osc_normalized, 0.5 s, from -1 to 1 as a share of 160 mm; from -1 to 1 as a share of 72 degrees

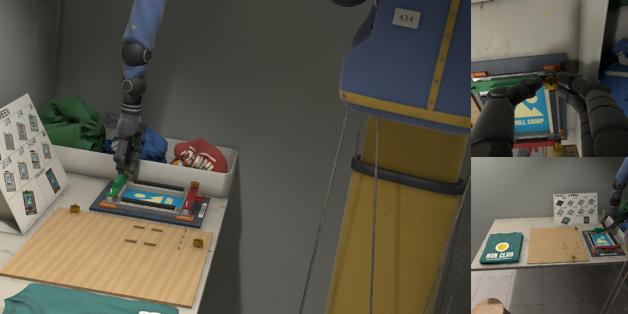R 94 -816 74, 0 0 -100, -99 -15 0, 24, tips 0 -24 177, 15 22 178, -15 23 179. Camera 2032 233 803, -90 -33 -28, -38 91 15

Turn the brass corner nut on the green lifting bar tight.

[-0.013, 0.013, 0.003, 0.004, -0.007, 0.739, 0.84, 0.000, 0.036, -0.006, 0.000, -0.034, 0.000, 0.000, -0.041, 0.000]
